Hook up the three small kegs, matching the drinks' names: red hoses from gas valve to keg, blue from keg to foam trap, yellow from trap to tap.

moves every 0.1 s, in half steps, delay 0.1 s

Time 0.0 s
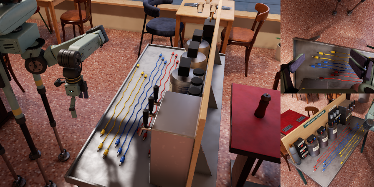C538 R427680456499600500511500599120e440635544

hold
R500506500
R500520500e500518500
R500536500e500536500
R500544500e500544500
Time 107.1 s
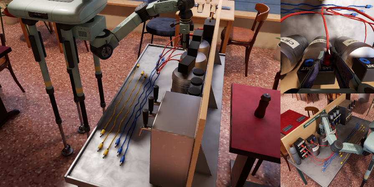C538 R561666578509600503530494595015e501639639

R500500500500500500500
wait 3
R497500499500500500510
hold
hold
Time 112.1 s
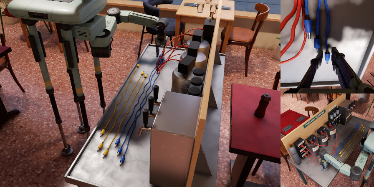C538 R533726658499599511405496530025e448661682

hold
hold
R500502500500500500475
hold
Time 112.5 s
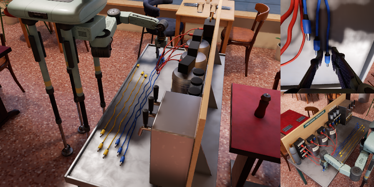C538 R533727658500599511405497530025e448662682

hold
hold
R503502501
hold
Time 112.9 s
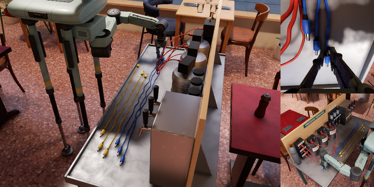C538 R533727658500599511405496530016e448662682

hold
hold
hold
hold
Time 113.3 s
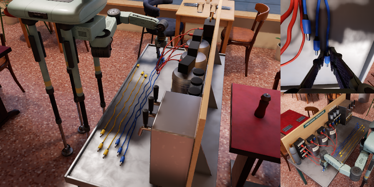C538 R533727658500599511405496530015e448662682

R500498500
R500490500
R497474499500502500500
R489456494500504500500
R475442483500510500500
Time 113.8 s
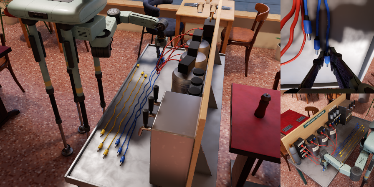C538 R533725657500599511405497530015e448661682

R457432471500518500500e467466495
R438428457500526500500e451460493
R427428447499532503500
R427434438499536503500
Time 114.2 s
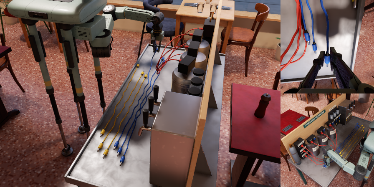C538 R524710651503599511410497543015e440654681

R434436429499540503500
R451440412499544503500e499476492
R470446402499546503500e528472490
R482450390499550503500e555472487
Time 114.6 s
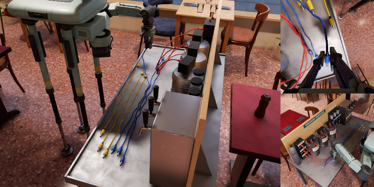C538 R510696636506599511426497567015e433649680

R492452386499550503500e573468481
R494452382499550503500e595476478
R495450380498552501500e614488472
R497450379498552501500e627494462
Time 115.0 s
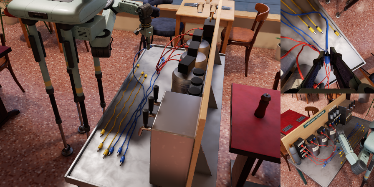C538 R506683608508599509460495592015e455642674

R498452381498552501500e629492446
R498452381498552501500e616480432
R499454383500550500500
R509460385500546500500
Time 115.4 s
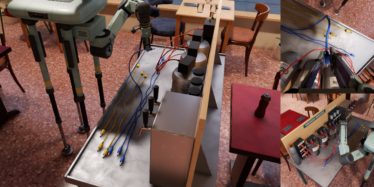C538 R506674585510599505494495600015e475639664

R524470389498544501500
R544480391498542501500
R559490396499536498500
R568494396499534498500e579518402
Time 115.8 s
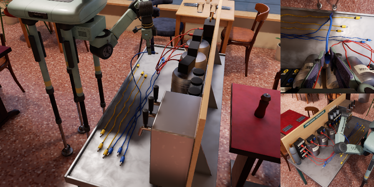C538 R513666557511599502531495595015e497632639

R570498402497532499500e572528405
R570502415497526499500
R562500432498518496500
R550500450498512496500
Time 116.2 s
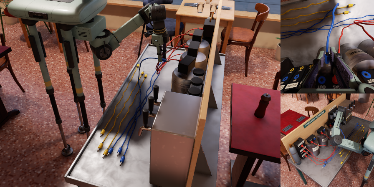C538 R525666539510599500550495587015e507636623

R538502468
R525502487
R514500496
hold
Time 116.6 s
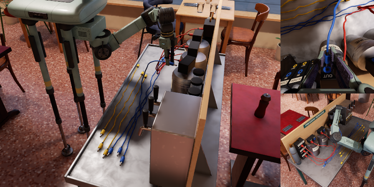C538 R534666531512599498554495584015e511637615

hold
hold
hold
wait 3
R503502497501502502500
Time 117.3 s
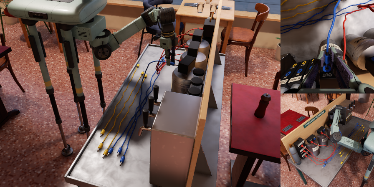C538 R534666531512599498554495584015e511637615

R508502494
R514502492503502501500
R517502488
R517500488e501496488
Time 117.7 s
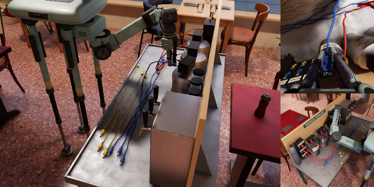C538 R537666529511599499555495583015e512637612

R514500492e499496494
hold
hold
hold
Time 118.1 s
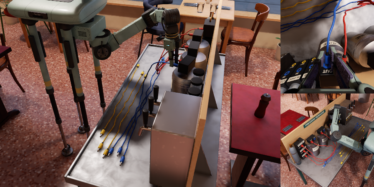C538 R538666528510599500555494583015e512637611

R509502496497504499500
R515500495497508499500
R523496492501506502500
R531492491502502504500
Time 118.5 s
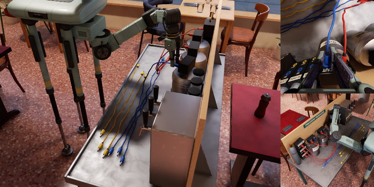C538 R540666528509600499558495581015e513638609

R536488488502502505500
R537490490502502505500
R537494490502494504500
R536500493500486500500
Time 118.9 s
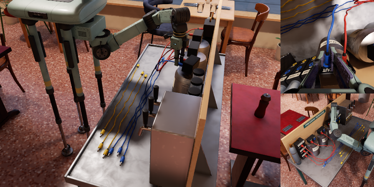C538 R546663526502600502558497581015e514638601

R533504494498486496500
R535506496
hold
hold
